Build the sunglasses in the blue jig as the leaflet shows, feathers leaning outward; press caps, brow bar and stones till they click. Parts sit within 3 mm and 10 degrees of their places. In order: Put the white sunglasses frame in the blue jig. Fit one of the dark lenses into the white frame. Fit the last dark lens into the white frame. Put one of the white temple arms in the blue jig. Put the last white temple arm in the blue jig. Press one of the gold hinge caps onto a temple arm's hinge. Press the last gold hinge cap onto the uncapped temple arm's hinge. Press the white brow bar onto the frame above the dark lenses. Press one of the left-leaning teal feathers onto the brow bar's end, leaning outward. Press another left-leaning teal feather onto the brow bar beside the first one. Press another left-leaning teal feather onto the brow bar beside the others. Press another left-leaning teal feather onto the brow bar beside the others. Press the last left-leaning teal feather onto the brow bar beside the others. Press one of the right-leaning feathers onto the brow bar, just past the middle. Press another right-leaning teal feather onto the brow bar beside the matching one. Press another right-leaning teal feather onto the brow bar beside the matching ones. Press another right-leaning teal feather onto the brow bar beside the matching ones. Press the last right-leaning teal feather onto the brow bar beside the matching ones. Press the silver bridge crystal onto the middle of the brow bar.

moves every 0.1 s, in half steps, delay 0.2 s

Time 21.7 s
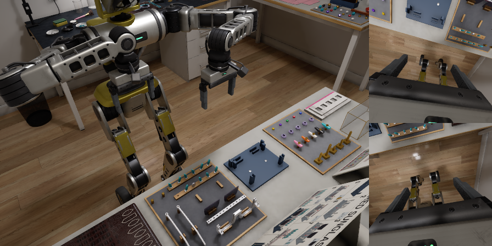C541 R452630429500600500420500440110e389587395 L519639441500600500420500440110e549596505

hold
B504500495
B514500481
B527499464
B538498450
L499502494 B545498440
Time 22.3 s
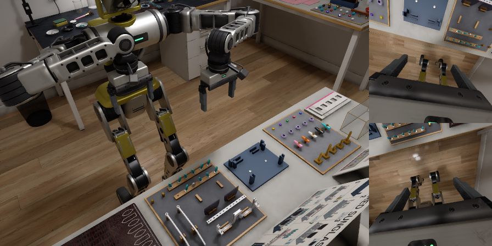C541 R450630423500600500417500445110e386587393 L518639432500600500417500445110e552596494

R498500499 B547498437
B545497440
B538498449
B528499462
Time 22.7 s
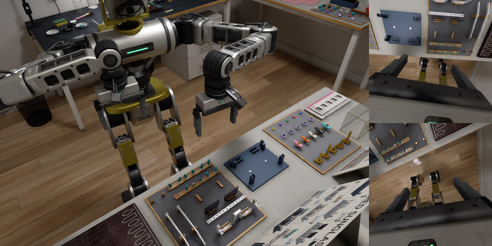C541 R444630403500600500408500461110e375587386 L512639399500600500408500461110e557596454

B515499479
hold
R501500503 L501498504
hold
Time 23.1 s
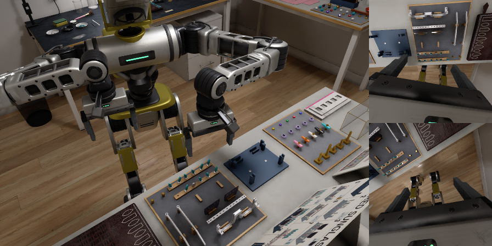C541 R440630396500600500405500468110e370587383 L508639386500600500405500468110e557596438

hold
hold
hold
hold
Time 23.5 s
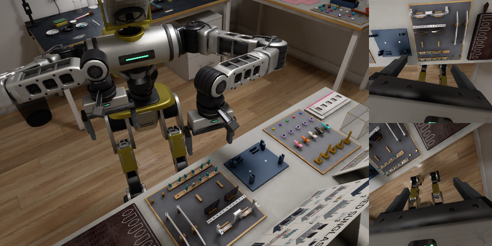C541 R441630396500600500405500468110e371587383 L508639387500600500405500468110e557596439

R500504500 L500504500
R500518500e500518500 L500518500e500518500
R500534500e500536500 L500534500e500536500
R500546500e500544500 L500546500e500544500
R500548500e500544500 L500548500e500544500
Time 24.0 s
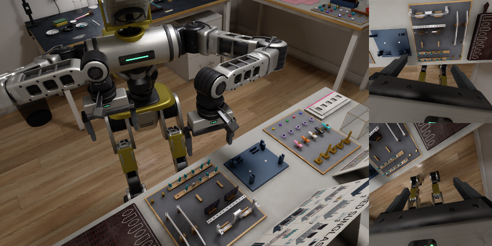C541 R441633396500600500405500468110e371591383 L508642387500600500405500468110e557600438

R500544500e500544500 L500546500e500544500
R500534500e500538500 L500534500e500540500
R500516500e500522500 L500516500e500522500
R500504500 L500504500
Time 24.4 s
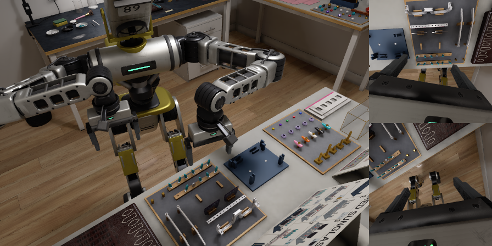C541 R441643396500600500405500468110e371601383 L508652387500600500405500468110e557610438

hold
hold
hold
hold
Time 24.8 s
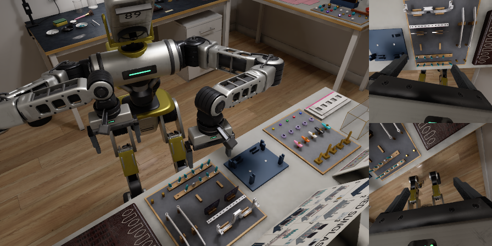C541 R441644396500600500405500468110e371601383 L508653387500600500405500468110e557610438

E512500
E538501
E570501
E593502
E598502
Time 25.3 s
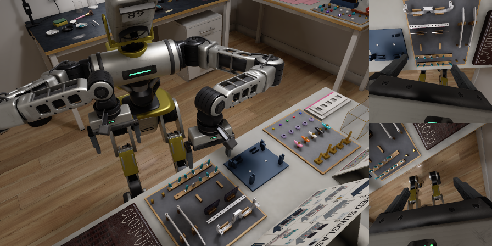C541 R441644396500600500405500468110e371601383 L508653387500600500405500468110e557610438

E580502
E549501
hold
hold
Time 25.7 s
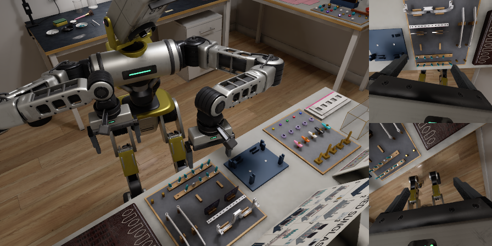C541 R441644396500600500405500468110e371601383 L508653387500600500405500468110e557610438

hold
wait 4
L497502500
L490502501500498506500
L482504500499496511500
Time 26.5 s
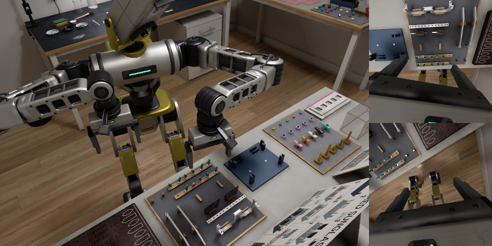C541 R441644396500600500405500468110e371601383 L508653387500600500405500468110e557610438

L473504500499494514500e500504500
L465504499499492517500e503502503
L456504499500490524500e503502503
L449502500501486528500e503504503
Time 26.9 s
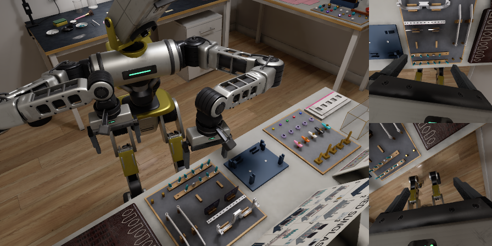C541 R441644396500600500405500468110e371602383 L503654387492600499407492464110e557611438

L442500500502482533500e501506502
L433496500503480537500e503510503
L428488500504478541500e504512505
L425480499508476546500e505514503
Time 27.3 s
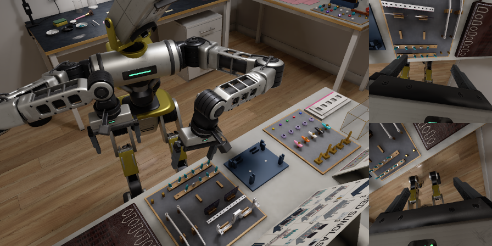C541 R441644396500600500405500468110e371602383 L491655387470595498416472454110e558613439

Re500490500 L424472498511472549500e505514506
Re498498501 L425464497516468552500e505514506
L427456492522464555500e507516505
L431444488525460558500e508512509
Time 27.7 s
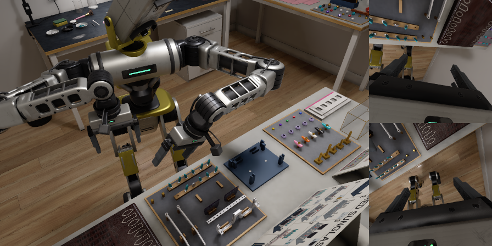C541 R441645396500600500405500468110e371601383 L475650386439579495441451436110e559616440

L440438483529458560500e508514509
L452430476534458563500e508516509
L464426468542456567500e504520507
L478424460548454567500e502520506
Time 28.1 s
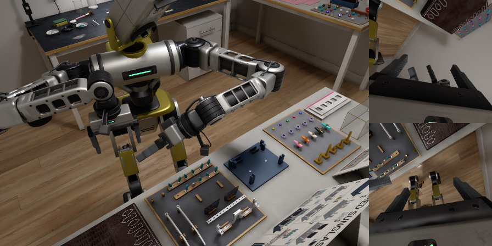C541 R441644396500600500405500468110e371602384 L460637383413548485487450414110e560618441

L494426454554454570500e504516507
L510434448561454572500e504514507
L527442439569452572500e508504509
L539460439575454573500
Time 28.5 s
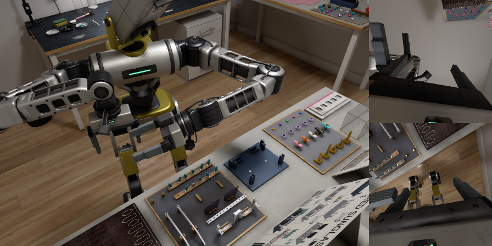C541 R441645396500600500405500468110e371601383 L457620374407510464536494407110e561621443

L546480441576456569500
L550498448575460564500e505492506
L550518456574462557500e505494506
L549536462575462552500e501492502
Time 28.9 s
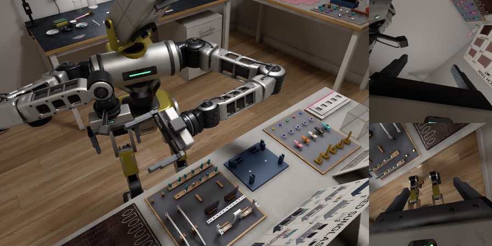C541 R441644396500600500405500468110e371601383 L466613361425494434548564440110e562620444

L550548469573462547500
L550556478571460541500
L552562486569458536500
L553564493567456531500e498488494
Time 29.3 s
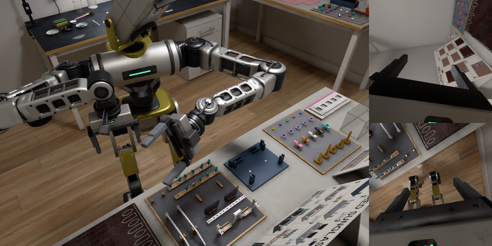C541 R441644396500600500405500468110e371601383 L477622353447512416524597498110e562617445

Re500500500 L554564503565456525500e496486495
L551564516564456521500
L549556526561456515500
L544546535559460512500
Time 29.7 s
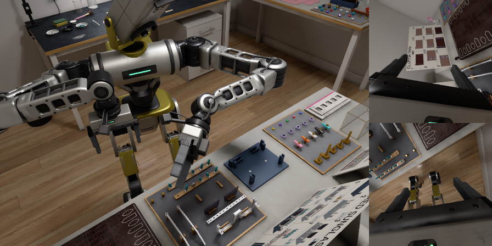C541 R441645396500600500405500468110e371601383 L489636353470546416494587550110e562614444

L540538545556462509500
L535530552555466505500
L529520557552470502500
L522512561548474500500
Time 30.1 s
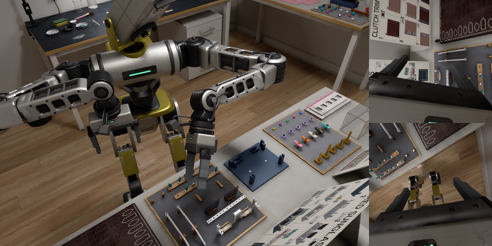C541 R441644396500600500405500468110e371601383 L498646362487577437467556576110e560609442

L516504561543478500500
L512498559540482500500
L509494556538486498500
L508490552533488498500
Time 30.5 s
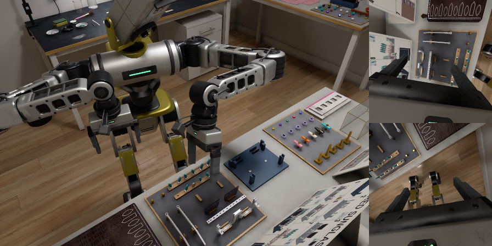C541 R441644396500600500405500468110e371601383 L503648375496594466452528583110e559606441

L507488547528490499500
L506488540524494497500
L504488531520496498500
L503490524516496500500
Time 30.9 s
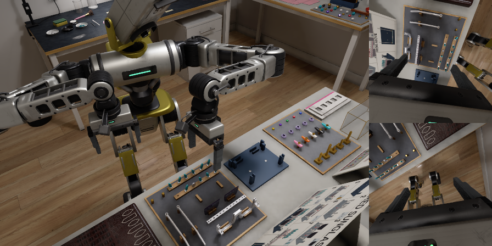C541 R441644396500600500405500468110e371601383 L504645386499599489445508583110e557603440

L502494517511498498500
L501496510
hold
hold
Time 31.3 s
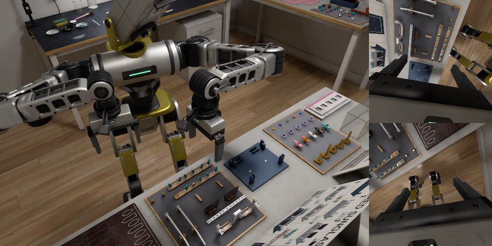C541 R441644396500600500405500468110e371601383 L505644391500600500443500582110e557602440

hold
R504486489497504497500 L511510485500498500490
R509470476495508494500 L523520469500498500470
R512454463492514491500 L536530450e495510491
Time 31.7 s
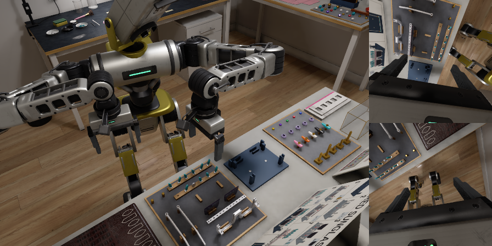C541 R441643395501600499405501469110e370601384 L506644390500600500443500582107e557602440

R516440451489518488500 L545540433500500500474e490514485
R515424441487522485500 L555548420e484520479
R514412437485524483500 L561552415500500500481
R511402440486524481500 L556546424
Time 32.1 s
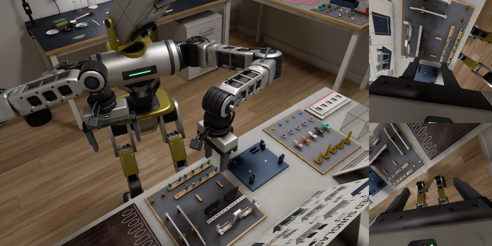C541 R444630385509599491402507481110e370596385 L515652376500600500442500582054e554606436

R508400445484522479500 L545542436500500500493
R502398451484522479500 L533544453
R497400457487520479500 L522550467
R495414467488516481500e493470517 L513558481
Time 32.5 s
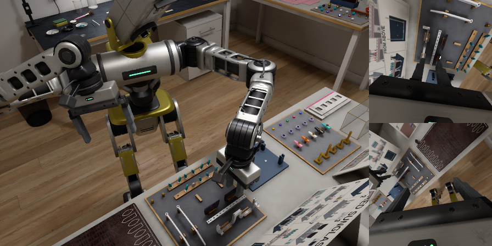C541 R446608373521595478402521497110e370589388 L525662362499600502442498582028e549611430

R494430476490512485500 L506562492
R495450483494510490500 L500552497
R498468489496506493500 L499538498
R498484494 L500520500
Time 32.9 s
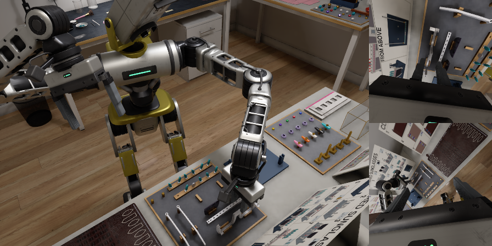C541 R444592367529590469406533505110e369584390 L527675360500600501442499582028e547618429

R499496498
hold
hold
hold
hold
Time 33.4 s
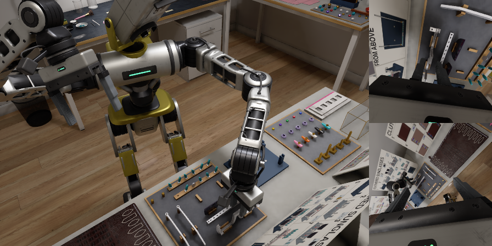C541 R444590366530590468406534506110e369583391 L527677360500600501442499582028e547619429

hold
L500516500499500498496
L498532501497500500490
L498538501
L500530500e497510497
L499516498e496500495
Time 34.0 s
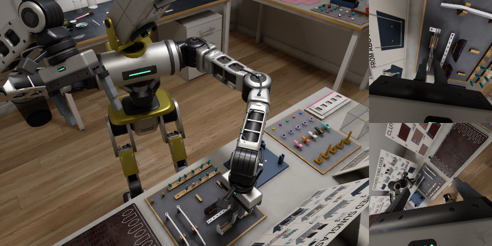C541 R444590366530590468406534506110e369583391 L527682360500600500442500582018e548622429

L499504498
hold
L500500500500500500482
hold
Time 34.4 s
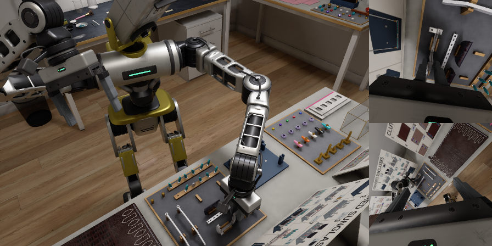C541 R444590366530590468406534506110e369583391 L527685360500600500442500582018e547622429

L500500500
hold
hold
hold
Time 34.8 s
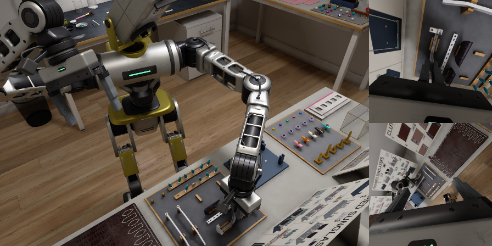C541 R444590366530590468406534506110e369583391 L527685360500600500442500582007e547622429

L500480500
L501460502
L501448504
L501444507
L503446513
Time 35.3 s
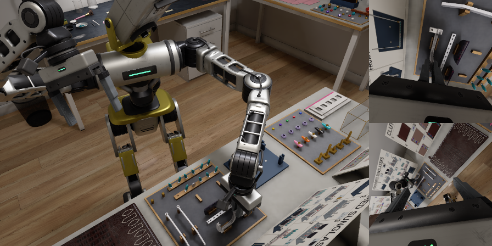C541 R444590366530590468406534506110e369583391 L527679360500600500442500582007e548619429

L506452519
L508462525
L509466529
L510474539
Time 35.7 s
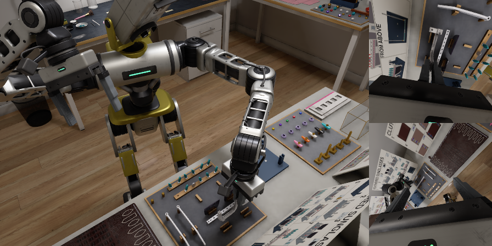C541 R444590366530590468406534506110e369583391 L528668363500600499442500582007e552614433

L513480545e533482538
L515486551e534488539
L517492559e539494551
L522498577
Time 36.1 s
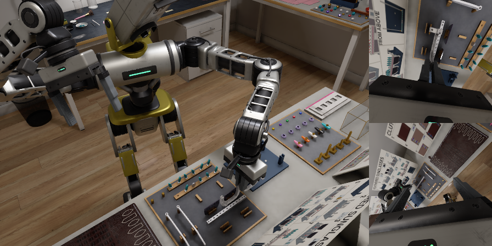C541 R444590366531590468406534506110e369583391 L531663372500600499442501582007e559611441

L525500592
L530500607
L532500615
L534500614503502500500
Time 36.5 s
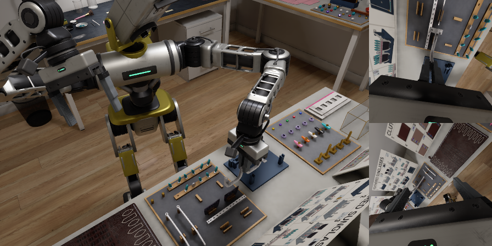C541 R444590366531590468406534506110e369583391 L536662390500600499442501582007e570612458

L531502608
L525504590
L520506571
L515516551
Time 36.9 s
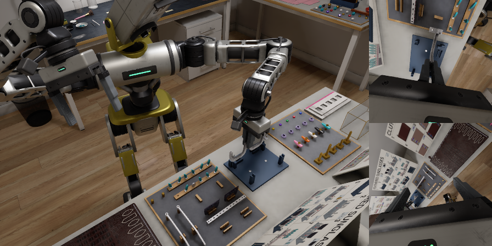C541 R444590366531590468406534506110e369583391 L542662414500600499443501582007e576614481

L512530535
L507546520
L502556509
L500550503
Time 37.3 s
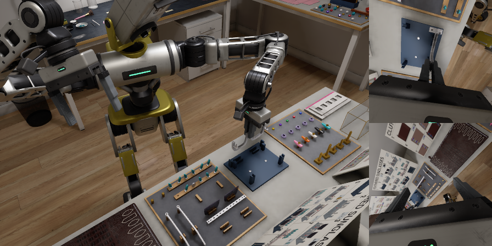C541 R444590366531590468406534506110e369583391 L545667424500600500443500582007e576616490

L500536500
L502518499
L500506500
hold
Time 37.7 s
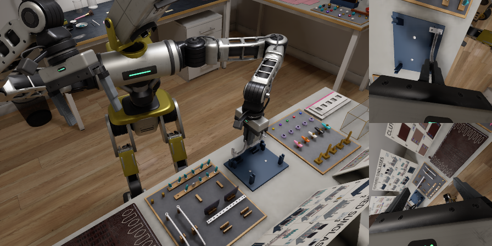C541 R444590366530590468406534506110e369583391 L546677425500600500443500582007e576618490

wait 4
L500502500
L502506499
L503510500498500501500
L500510500
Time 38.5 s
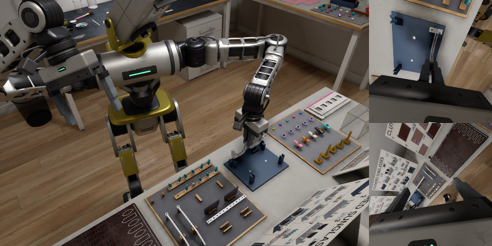C541 R444590366530590468406534506110e369583391 L546677425500600500443500582007e576618490

L500510500
L500512500
L500512500
L500510500
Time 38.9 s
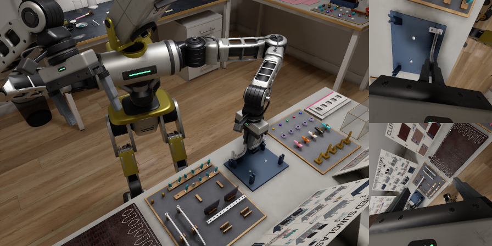C541 R444590366530590468406534506110e369583391 L546680425499600499443500582007e576618491

L500510500
L500512500
L500512500
L500510500
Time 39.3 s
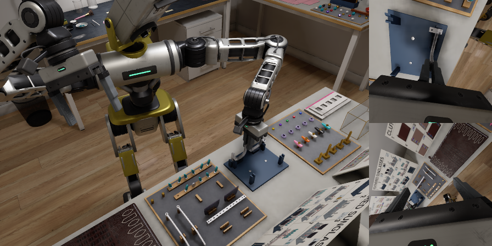C541 R444590366530590468406534506110e369583391 L546682425499600499443500582007e576619491

L500510500
L500510500e502492496
L500508500e500492497
hold
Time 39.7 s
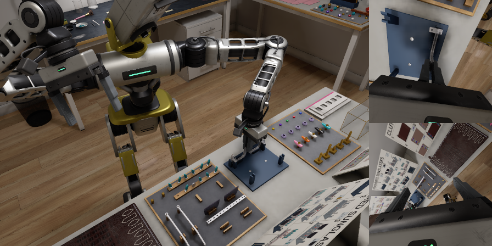C541 R444590366530590468406534506110e369583391 L546685425499600500443500582007e576619490

L500500500500500500500
hold
hold
hold
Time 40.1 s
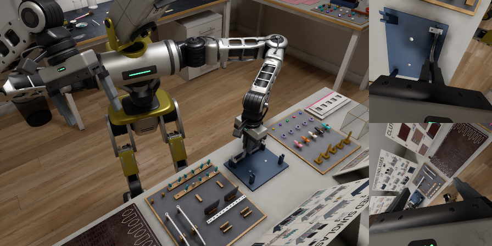C541 R444590366530590468406534506110e369583391 L546685425500600500443500582007e576618490

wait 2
L500500500500500500513
hold
L500500503501500502500
hold
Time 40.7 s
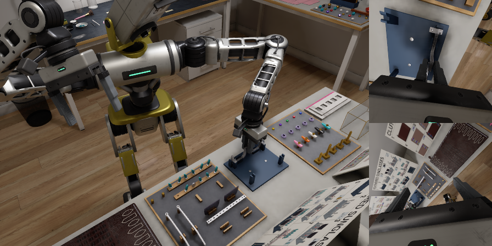C541 R444590366530590468406534506110e369583391 L546685425500600500443500582020e576618490

hold
hold
L500480500
L500460500
L499448498
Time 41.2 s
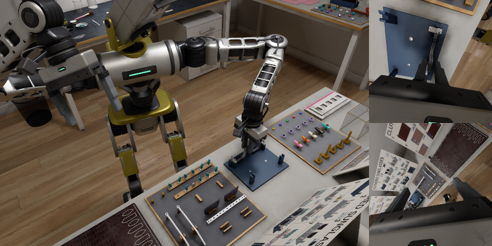C541 R444590366530590468406534506110e369583391 L546684425499600500443499582020e576618490

L498444494
L495446488
L493452483
L489460478
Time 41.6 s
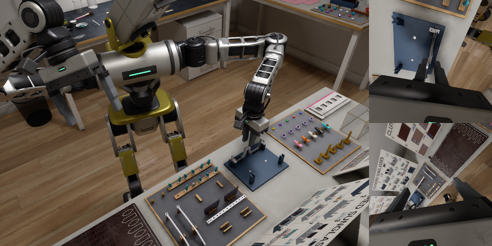C541 R444590366530590468406534506110e369583391 L546673424499600500443500582020e576616490

L486468472
L484476464
L481482458
L478488450
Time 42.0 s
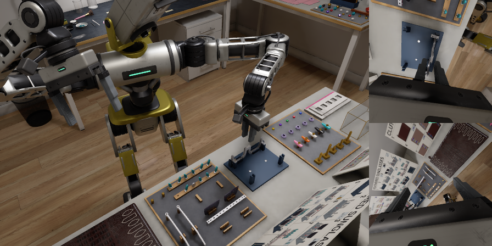C541 R444590366530590468406534506110e369583391 L543664419499600500443500582020e576614482

L473494442499500498503e489488435
L465498424e479488415
L459500411e471490406
L458502409500500500500e464492407
